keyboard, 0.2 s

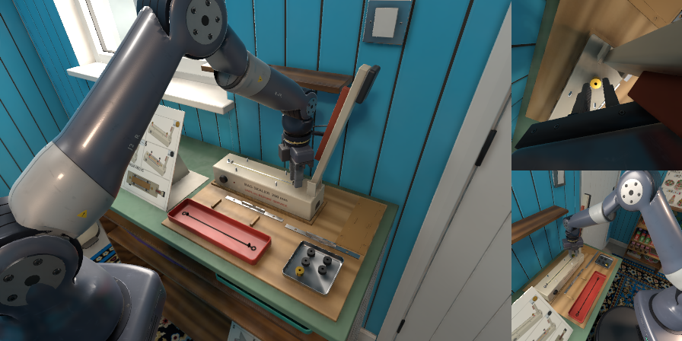R 81 496 630, 0 100 0, 25 0 -97, 24. Base. Camera 600, -3 59 81, 100 6 0

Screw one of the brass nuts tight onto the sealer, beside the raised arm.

> e1
